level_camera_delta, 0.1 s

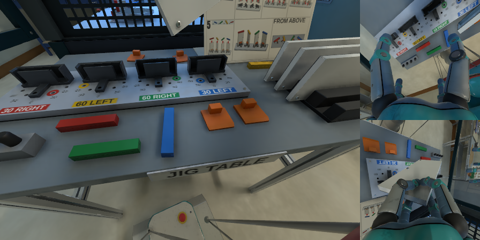R 105 -89 337, -55 69 -47, -80 -26 54, 0, tips 0 -7 122, 8 0 122, 0 7 122, -7 0 122. L -182 -127 249, 0 100 0, 93 0 36, 126, tips 0 73 123, 73 0 123, 0 -73 123, -73 0 123. Base. Head -21 49. Camera 203, 0 75 66, 100 0 0

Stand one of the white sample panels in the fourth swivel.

R471495512512508470499t500528476i462498459m501465467r537498460 L500500499 B500500500
